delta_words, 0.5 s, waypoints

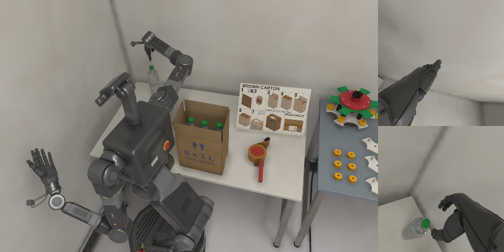R -347 1132 1723, -1 100 5, -21 -5 98, 56, tips 15 11 124, 24 82 125, 7 82 125, -10 41 66, -22 39 59. L -725 1009 823, 12 -87 48, 69 -27 -67, 27, tips 56 -104 74, 26 -138 103, 4 -154 102, -18 -145 97, -40 -123 85. Base. Camera 2228, -5 73 68, 100 7 0

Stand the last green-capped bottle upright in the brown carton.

R down 79 away 1 open 1t500500500i500500500m500500500r500500499l500500500 L left 1 tipaway 0 open 1t499500500i501495494m500500500r500500500l501500500 B500500500
